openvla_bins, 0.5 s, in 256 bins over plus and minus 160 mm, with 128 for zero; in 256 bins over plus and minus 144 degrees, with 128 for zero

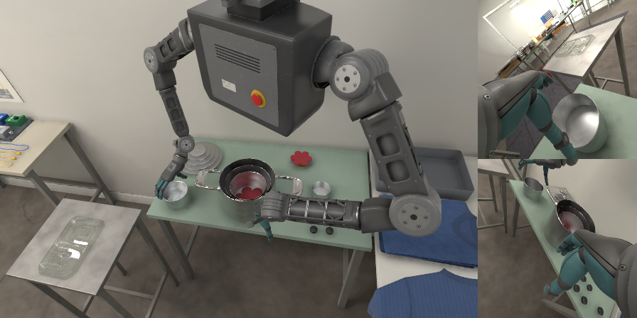R 92 243 1095, 17 79 58, -29 -53 80, 79, tips 15 0 124, 21 93 125, 4 94 126, -12 94 122. L -299 127 1406, 4 78 63, 69 -48 55, 96, tips 15 31 112, 21 -124 112, 4 -125 114, -12 -125 110. Base. Camera 1171, -11 -70 -71

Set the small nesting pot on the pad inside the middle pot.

128 128 128 128 128 128 209 128 128 128 128 128 128 128 128 128 128 128 128 128 133 136 128 128 128 255 128 128 128 128 128 128 128 128 128 128 128 128 128 128 128
